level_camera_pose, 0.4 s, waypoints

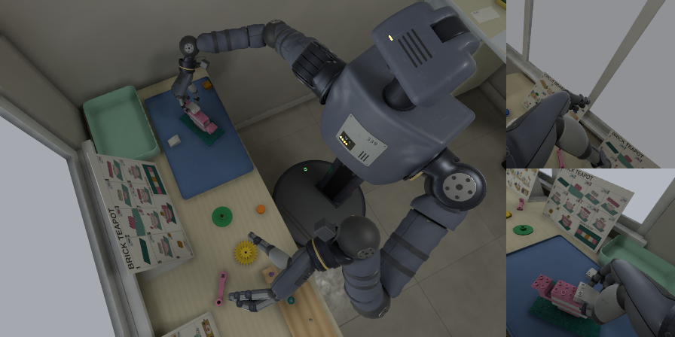R -241 1026 656, 25 94 -24, -70 0 -72, 15, tips 15 27 124, 16 68 125, 7 45 63, -10 43 56, -22 42 51. L -17 619 31, -84 48 27, 29 -4 96, 96, tips 15 12 123, 21 -106 124, 4 -106 125, -13 -107 122, -28 -104 102. Base. Camera 1160, 0 93 36, 100 0 0
R440757414525594476430500428015t500500500i500500500m500500500r500500500l500500500 L496655258416548527529496596096t500500500i500500500m500500500r500500500l500500500 B500500500

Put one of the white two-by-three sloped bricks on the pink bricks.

R440757414524594476430500429001t502514497i502486496l501499500
